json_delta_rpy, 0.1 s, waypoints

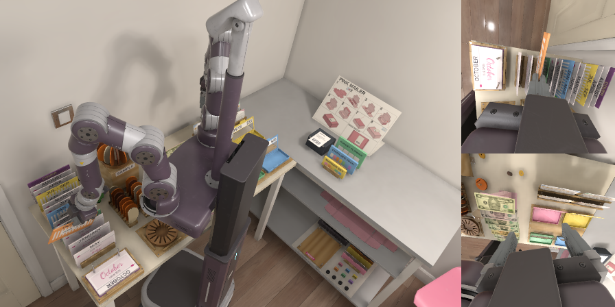R 206 -423 371, 0 1 -100, 1 -100 -1, 94. L 315 331 262, 33 16 -93, 90 -35 26, 2. Base. Camera -369 819 1434, 22 -67 -71, -89 -44 13

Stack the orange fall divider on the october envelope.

{"right": {"position": {"x": 0.7, "y": 0.4, "z": 0.0}, "rotation": {"roll": -0.3, "pitch": 0.1, "yaw": -0.5}}, "left": {"position": {"x": -5.0, "y": 37.6, "z": 2.8}, "rotation": {"roll": 7.9, "pitch": -16.1, "yaw": -1.4}, "grip": 0.00}, "base": {"forward": 0.1, "left": -0.1, "turn_left": 0.0}}
